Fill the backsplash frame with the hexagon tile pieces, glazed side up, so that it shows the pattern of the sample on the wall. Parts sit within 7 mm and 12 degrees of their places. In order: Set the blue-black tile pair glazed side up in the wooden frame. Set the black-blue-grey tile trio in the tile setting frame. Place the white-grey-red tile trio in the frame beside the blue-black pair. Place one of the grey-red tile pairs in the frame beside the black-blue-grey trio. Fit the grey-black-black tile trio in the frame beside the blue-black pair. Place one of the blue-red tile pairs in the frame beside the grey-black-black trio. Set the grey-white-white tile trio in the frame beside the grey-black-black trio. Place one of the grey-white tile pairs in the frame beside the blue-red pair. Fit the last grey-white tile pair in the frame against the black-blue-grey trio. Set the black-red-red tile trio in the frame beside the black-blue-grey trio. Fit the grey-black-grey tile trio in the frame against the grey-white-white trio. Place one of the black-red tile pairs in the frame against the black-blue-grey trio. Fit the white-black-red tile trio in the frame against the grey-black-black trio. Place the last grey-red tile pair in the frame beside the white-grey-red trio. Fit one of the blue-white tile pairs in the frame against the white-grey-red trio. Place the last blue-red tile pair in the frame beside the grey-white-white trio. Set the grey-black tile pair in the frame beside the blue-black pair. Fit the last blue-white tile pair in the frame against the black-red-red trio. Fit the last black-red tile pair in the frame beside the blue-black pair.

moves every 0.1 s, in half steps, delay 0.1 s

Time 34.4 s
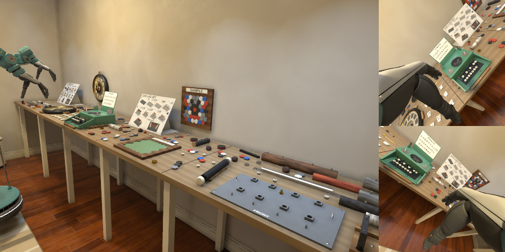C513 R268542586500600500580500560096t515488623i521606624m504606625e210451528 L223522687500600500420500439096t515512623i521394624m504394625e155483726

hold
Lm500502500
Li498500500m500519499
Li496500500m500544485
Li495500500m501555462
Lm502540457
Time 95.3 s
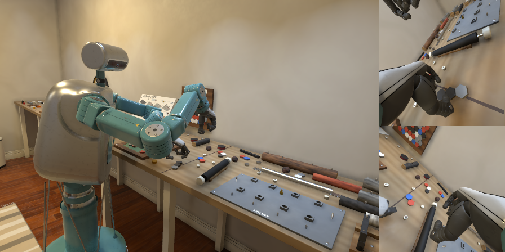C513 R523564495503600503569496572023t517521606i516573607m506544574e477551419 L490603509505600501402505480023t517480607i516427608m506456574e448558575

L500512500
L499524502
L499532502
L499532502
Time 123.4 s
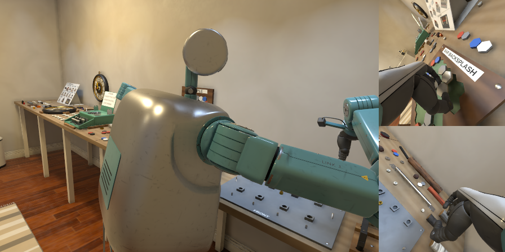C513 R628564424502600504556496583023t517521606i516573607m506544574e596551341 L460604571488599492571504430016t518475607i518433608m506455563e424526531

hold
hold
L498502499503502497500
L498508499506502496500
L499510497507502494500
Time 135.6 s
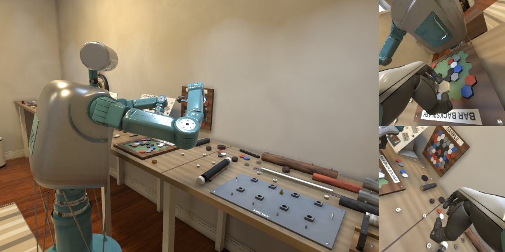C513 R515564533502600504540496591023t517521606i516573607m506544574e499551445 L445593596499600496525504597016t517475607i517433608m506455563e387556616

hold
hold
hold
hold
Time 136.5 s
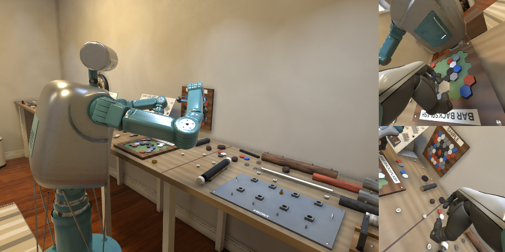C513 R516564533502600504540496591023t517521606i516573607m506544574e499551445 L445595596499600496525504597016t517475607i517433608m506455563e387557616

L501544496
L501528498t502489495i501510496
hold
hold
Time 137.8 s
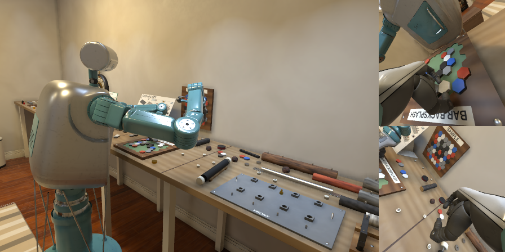C513 R516564533502600504540496591023t517521606i516573607m506544574e499551445 L446606595499600496526504596016t519475607i517433608m506455563e387562614

L500506500
L500506500t500492497i502508497
L500504500t500497499i501503499
L500502500t500501500i500499500
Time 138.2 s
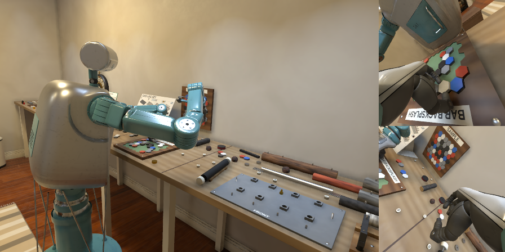C513 R516564533502600504540496591023t517521606i516573607m506544574e499551445 L445608595499600496526504596016t518475607i518433608m506455563e387562614

Lt500502500
Lt500503500i499498500
Lt499504500i499495500m500501503
Lm500501506
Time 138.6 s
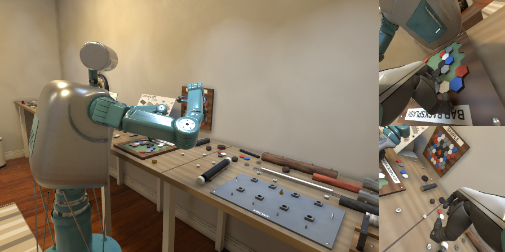C513 R516564533502600504540496591023t517521606i516573607m506544574e499551445 L445608595499600496526504596019t518477607i517431608m506455563e387562614

Lt499501500m500500506
L500492500t499500500m500500506
L498480499m500500505
L490458503500496500500m500501504
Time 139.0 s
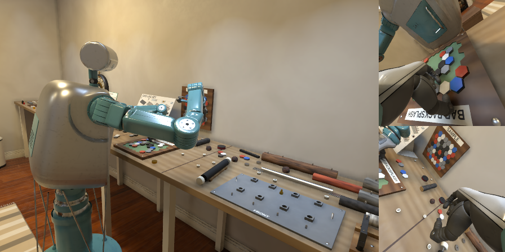C513 R516564533502600504540496591023t517521606i516573607m506544574e499551445 L445607595499600496526504596023t517479607i516427608m506456570e387562614

L480440507500490500500
L454442518500476500500e436480537
L426460529500460500500m500500501e392488545
L396480538498446499500e349494543
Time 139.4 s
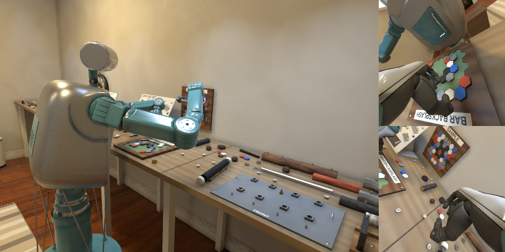C513 R516564532501600504540495591023t517521606i516573607m506544574e499551445 L441597597500600496517504598022t517479607i516427608m506457573e380559619

L379494544497436501500e318490529
L369500549497430501500e303472507
L369500549500430500500e301448485
L367500548500430500500e311420461
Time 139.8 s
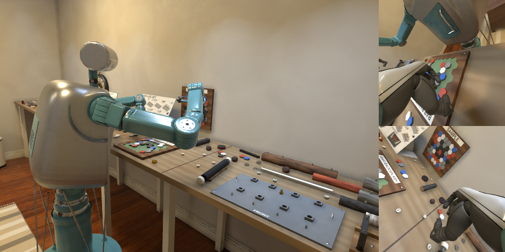C513 R516564533501600504540495591023t517521606i516573607m506544574e499551445 L416594606501600496473504596022t517479607i516427608m506457574e343556625

L369500549497432501500
L383502546499438502500
L400510540500446500500
L431526528500462500500
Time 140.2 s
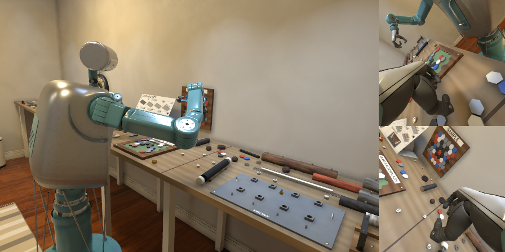C513 R516564533502600504540495591023t517521606i516573607m506544574e499551445 L389594615503600497430504571022t517479607i516427608m506457574e308535613

L458540518500478500500
L482538508
L494524504
L500512500
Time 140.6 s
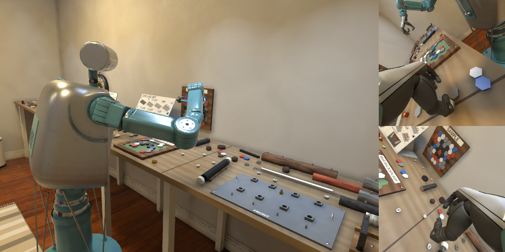C513 R516564533502600504540496591023t517521606i516573607m506544574e499551445 L379601619504600497418505557022t517479607i516427608m506457574e301527607

hold
hold
hold
hold
L500510500
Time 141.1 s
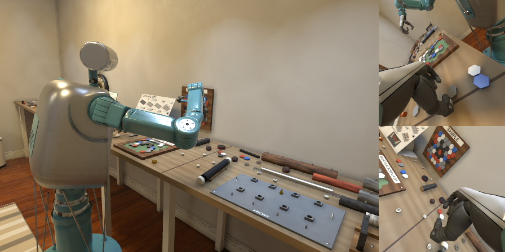C513 R516564533502600504540496591023t517521606i516573607m506544574e499551445 L379603619504600497418505557022t517479607i516427608m506457574e302527607

L500522500
L500532500
L501534498
L500528500
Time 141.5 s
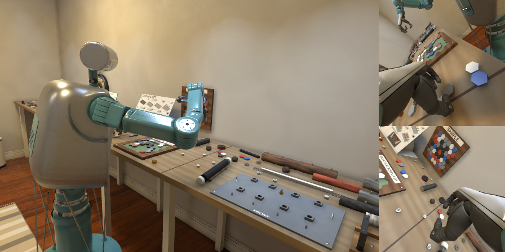C513 R516564533502600504540496591023t517521606i516573607m506544574e499551445 L379608619504600497418505557022t517479607i516427608m506457574e303529608

L500520500t500497500i500503500
L500512500t501495500i501505500
L500506500i501505500
Lt500497500i501505500
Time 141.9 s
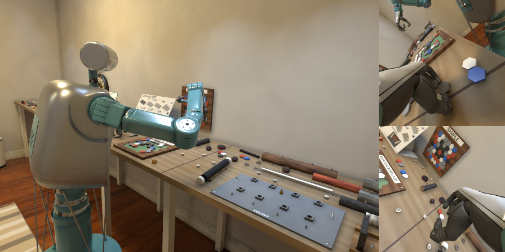C513 R516564533502600504540496591023t517521606i516573607m506544574e499551445 L379611619504600497418505557017t517476607i517431608m506457574e304531610

Lt499503500i500501500
Lt499499498i500504498m500500499
Lt500494497i501507496m500500497
Lt501490497i502509496
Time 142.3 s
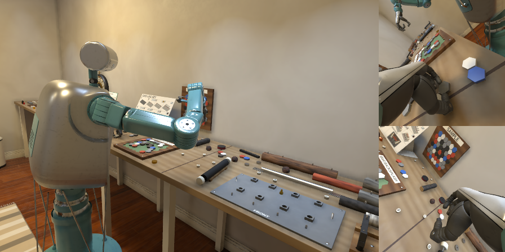C513 R516564533502600504540496591023t517521606i516573607m506544574e499551445 L379611619504600497418505557016t517476606i517433607m506457574e304531610

Lm500500497
Lt501489497i501511496m500500497
L500500500i501511496m500500497
L500496500t501489496m500500497
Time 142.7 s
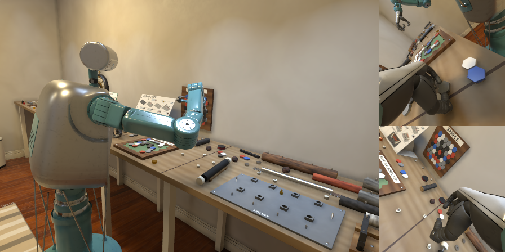C513 R516564533502600504540496591023t517521606i516573607m506544574e499551445 L379611619504600497418505557016t517475607i517433608m506457569e304530610

L500490500m500500497
L500478500
L503452497m500500497
L509430495
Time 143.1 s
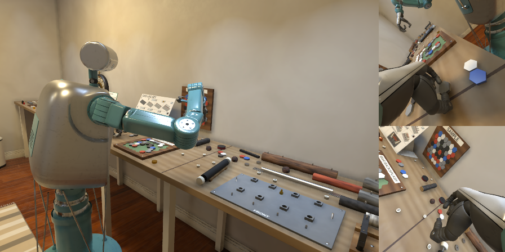C513 R516564533502600504540496591023t517521606i516573607m506544574e499551445 L379606619504600497418505557015t517475607i517433608m506457566e303528608

L525426482e491494490
L546436467500502500500m500499498e503508503
L572460445500506500500
L589484428499506502500
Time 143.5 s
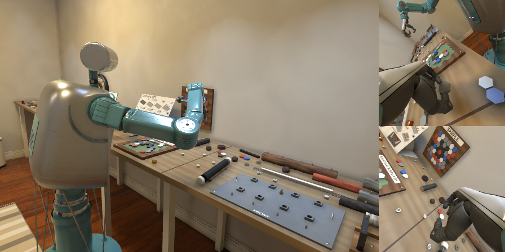C513 R516564533502600504540496591023t517521606i516573607m506544574e499552445 L386593614504600498419504558016t517475607i517433608m506456563e302528607

L601496415500506500500
L604500408498506499500
L601500403498506499500e602588547
L598500399501506498500e619582537
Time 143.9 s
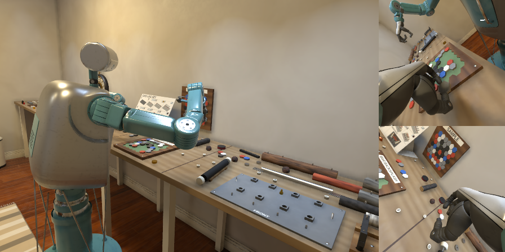C513 R516564533502600504540496591023t517521606i516573607m506544574e499552445 L407593596503600497422504562016t517475607i517433608m506456563e315543618

L594498395501506498500e632574525
L589500391498506499500e642568512
L587500390498508499500e647556499
L581502390
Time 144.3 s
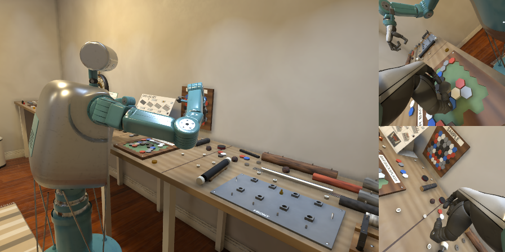C513 R516564533502600504540496591023t517521606i516573607m506544574e499551445 L427593573503600497425504566016t517475607i517433608m506456563e343559624

L569510398501506498500
L556522415501506498500
L536538441
L520550467498502499500
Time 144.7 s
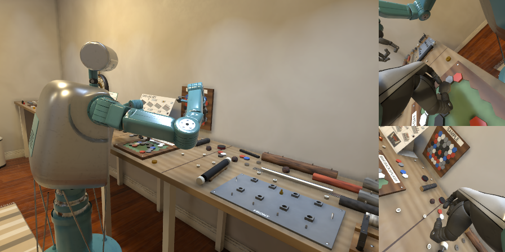C513 R516564533502600504540496591023t517521606i516573607m506544574e499551445 L441596554503600498428504569016t517475607i517433608m506456563e370568619

L508544486
L501528496
hold
hold
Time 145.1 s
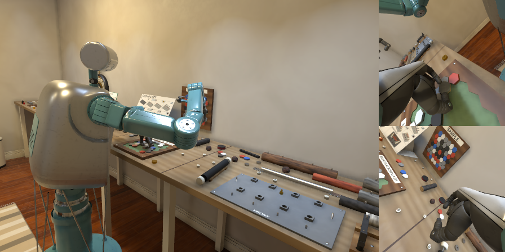C513 R516564533502600504540496591023t517521606i516573607m506544574e499551445 L443604551503600497428504569016t517475607i517433608m506456563e372573615

L500500500
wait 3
L498502499500498500500
L496506500
L496510500500498500500
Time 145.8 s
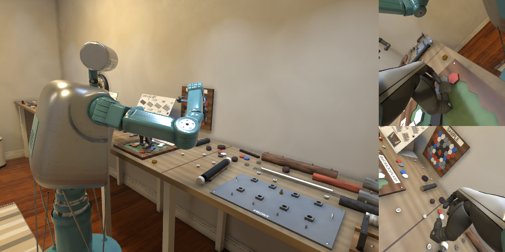C513 R516564533502600504540496591023t517521606i516573607m506544574e499551445 L443604550503600497428504569016t517475607i517433608m506456563e372573615

L498512499
L500508500
L500506500
L502502501
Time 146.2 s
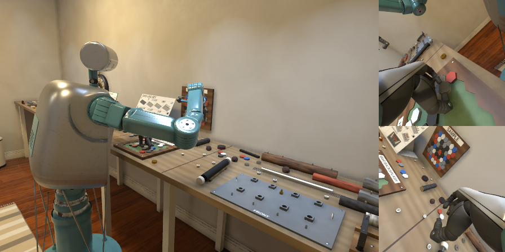C513 R516564533502600504540496591023t517521606i516573607m506544574e499551445 L442606550503600497427504568016t517475607i517433608m506456563e371575615

L506502502t501492497i501508497m500499500
Lt500497499i500503499m500499500
Lt500501500i500499500m500501500
Lt500502500m500501500
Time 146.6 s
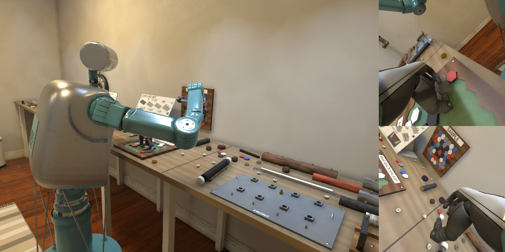C513 R516564533502600504540496591023t517521606i516573607m506544574e499551445 L443607551503600497427504568016t517475607i517433608m506455563e371575615

Lt500503500i500498500
Lt499504500i499494500m500500504
Lm500500506
Lm500500506
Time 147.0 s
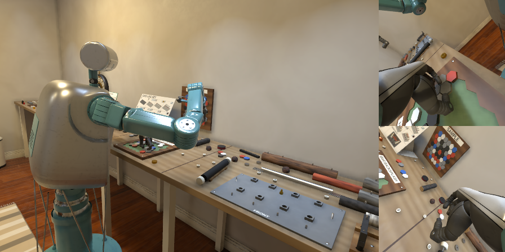C513 R516564533502600504540496591023t517521606i516573607m506544574e499551445 L443607551503600497427504568020t517478607i517430608m506456564e371575615

Lt500500499m500500506
Lm500500505
Lm500500504
hold
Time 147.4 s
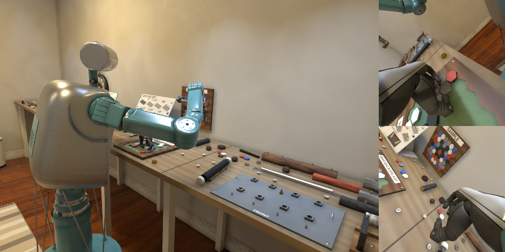C513 R516564533502600504540496591023t517521606i516573607m506544574e499551445 L443607551503600497427504568023t517479606i516427608m506456572e371575615

hold
L500490500
L498478499
L493452506500498500500
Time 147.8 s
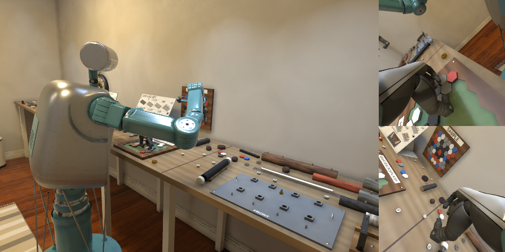C513 R516564533502600504540496591023t517521606i516573607m506544574e499551445 L443604551503600497427504568023t517479606i516427608m506456574e372574615

L483432517
L464432537500496500500
L442446559500492500500
L421470578500490500500
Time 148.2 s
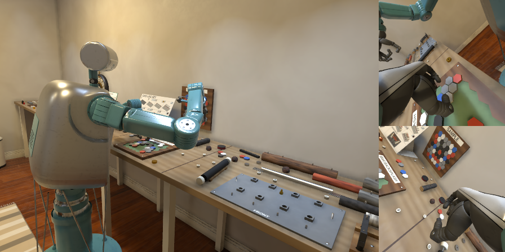C513 R516564533502600504540495591023t517521606i516573607m506544574e499551445 L437592556504600497425505566023t517479606i516427608m506456574e369568619

L407490592499490502500
L400500598499488502500
L399500597499488502500
L399500597502488501500
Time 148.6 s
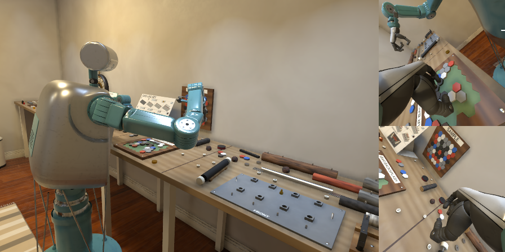C513 R516564533501600504540495591023t517521606i516573607m506544574e499551445 L417590576504600497420505560023t517479606i516427608m506456574e339558623

L400500600502488501500
L399502602499488502500
L400500604499488502500e411392428
L399500602502488501500e431426429
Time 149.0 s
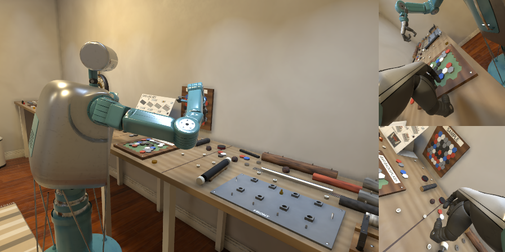C513 R516564533501600504540495591023t517521606i516573607m506544574e499551445 L396590597504600497415505553023t517479606i516427608m506456574e307533613

L400500600502488501500
L398500599500488500500
L400500600499488502500
L400500598501488503500
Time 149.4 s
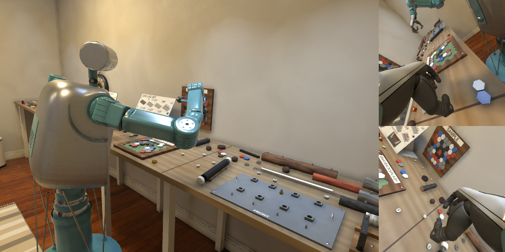C513 R516564533502600504540495591023t517521606i516573607m506544574e499551445 L374590618505600498410505544023t517479606i516427608m506456574e295521599

L404504595501490503500
L412518585501490503500
L428534572501492503500
L452550550
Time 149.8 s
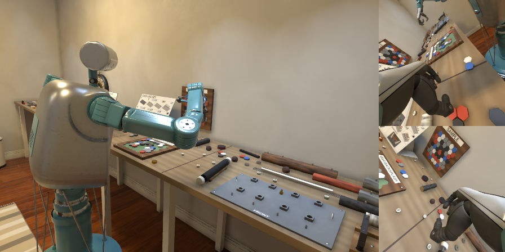C513 R516564533502600504540495591023t517521606i516573607m506544574e499551445 L355592637505600498407505536023t517479606i516427608m506456574e293521596

L474558528500498500500
L489548511
L497530503
L500512500501500503500
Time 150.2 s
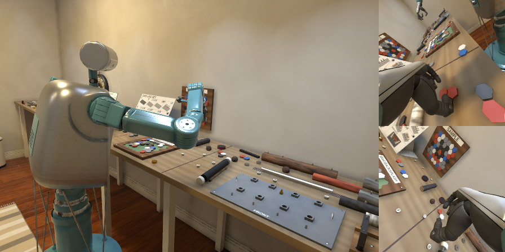C513 R516564533502600504540496591023t517521606i516573607m506544574e499551445 L349602643505600498406505535023t517479606i516427608m506456574e294526600

hold
hold
hold
hold
L503512499
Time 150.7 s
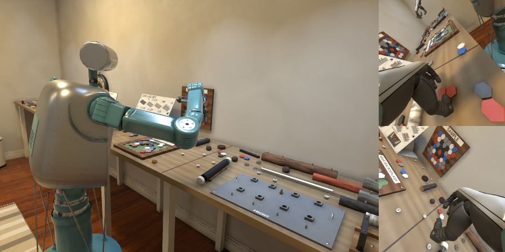C513 R516564533502600504540496591023t517521606i516573607m506544574e499551445 L349603643504600499406504535023t517479606i516427608m506456574e295526600

L503524499500498500500
L502532501
L502532501
L500528500
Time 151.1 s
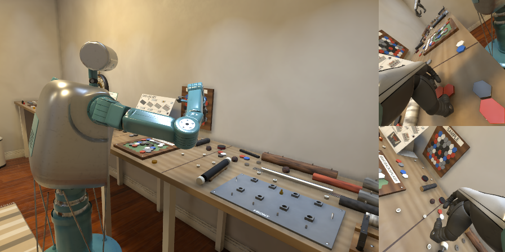C513 R516564533502600504540496591023t517521606i516573607m506544574e499551445 L350607643504600498406504534023t517479606i516427608m506456574e296527601

L501520498t500497500i500503499
L500512500t501495500i501505499
L500506500i501505500
Lt500497500i500505500
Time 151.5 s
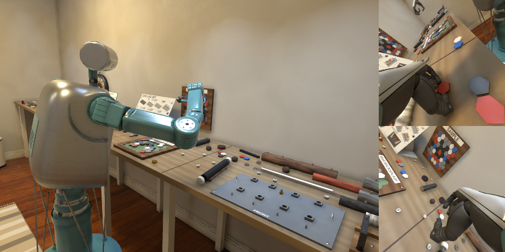C513 R516564533502600504540496591023t517521606i516573607m506544574e499551445 L350612643504600499406504534020t517477606i517429607m506456574e297529603

Lt500502500i499500500
Lt500499499i501503498m500500499
Lt500494498i501507497m500500497
Lt501490497i502509496
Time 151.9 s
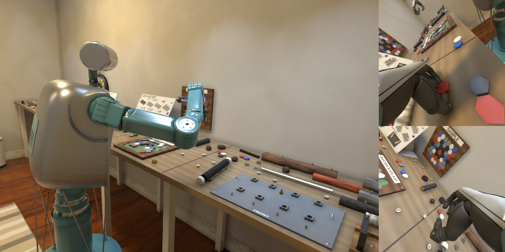C513 R516564533502600504540496591023t517521606i516573607m506544574e499551445 L350612643504600499406504534017t517476606i517432607m506456573e297529603

Li501508497m500500497
Lt501489497i502510497m500500497
L500498500m500500497
L500496500m500500497
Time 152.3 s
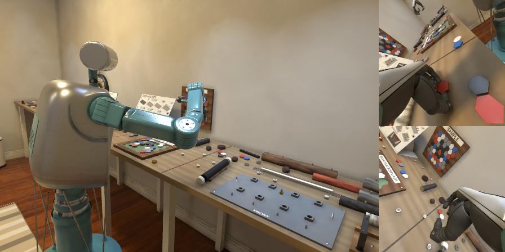C513 R516564533502600504540496591023t517521606i516573607m506544574e499551445 L350612643504600499406504534016t517475606i517433607m506456570e297529603

L500488500m500500497
L500476500
L503452499m500500497
L507430492500504500500
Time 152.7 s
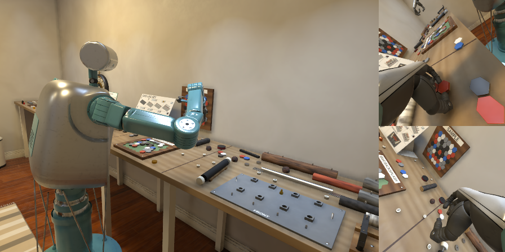C513 R516564533502600504540496591023t517521606i516573607m506544574e499551445 L350609643504600499406504534015t517475607i518433608m507456566e296528602

L522420477500512500500
L543426457500522500500m500499498
L568450432500534500500
L587476412498544499500
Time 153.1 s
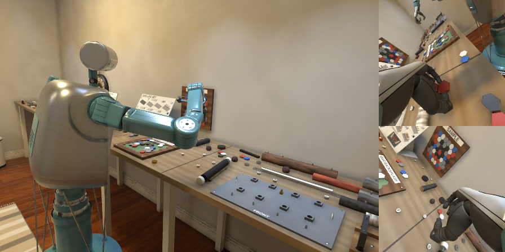C513 R516564533502600504540496591023t517521606i516573607m506544574e499551445 L355594638503600499409504542016t517475607i518433608m507456564e294523598

L598492401498552499500
L602498396498554499500
L605500393498554499500
L605500393498554499500
